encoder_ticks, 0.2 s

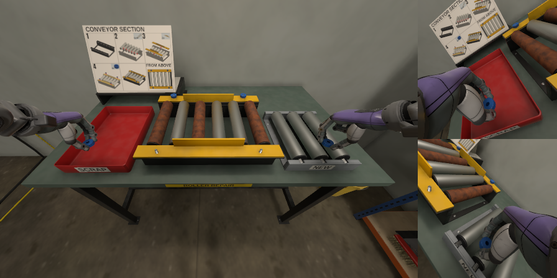R joints 111 91 -82 114 89 -52 2, 467 -367 131, 0 0 -100, 93 36 0, 19, tips 15 29 124, 24 63 125, 5 63 125, -10 43 56. L joints 114 90 -85 124 62 -63 49, 465 368 132, 0 0 -100, -99 -15 0, 19, tips 15 -29 124, 24 -63 125, 5 -63 125, -10 -43 56. Torso joints 371. Base. Head 0 47. Camera 183 0 450, 68 0 -73, 0 -100 0
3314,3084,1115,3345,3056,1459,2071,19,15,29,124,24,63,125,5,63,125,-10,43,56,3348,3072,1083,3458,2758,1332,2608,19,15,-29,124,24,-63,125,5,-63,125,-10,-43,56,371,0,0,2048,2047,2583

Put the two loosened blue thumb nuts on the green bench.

3288,3100,1122,3254,3050,1477,2074,4,16,48,118,22,51,122,6,53,121,-10,43,56,3322,3102,1090,3338,2824,1410,2465,5,16,-50,117,22,-50,121,5,-52,121,-10,-42,56,371,0,0,2048,2047,2583
